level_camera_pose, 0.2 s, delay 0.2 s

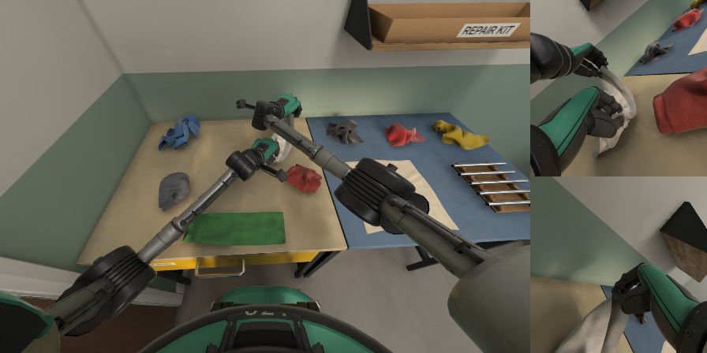R 85 397 604, 29 85 45, 46 -53 71, 0, tips 16 49 120, 22 56 125, 4 54 124, -13 50 122, -28 52 109. L 29 474 445, 18 91 37, -39 41 -82, 0, tips 17 -47 121, 21 -60 126, 4 -55 123, -13 -53 122, -28 -55 109. Base. Head 0 46. Camera 1300, 0 79 61, 100 0 0
R521599401529585545546447571000t500500500i500500500m500500500r500500500l500500500 L507618361518591537461541418000t500500500i500500500m500500500r500500500l500500500 B500500500 E500500

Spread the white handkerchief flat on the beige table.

Rt503517490i498484493m501493497 L505613359519590539461544419000t502480490i499519493m501504499r500501500l500501500
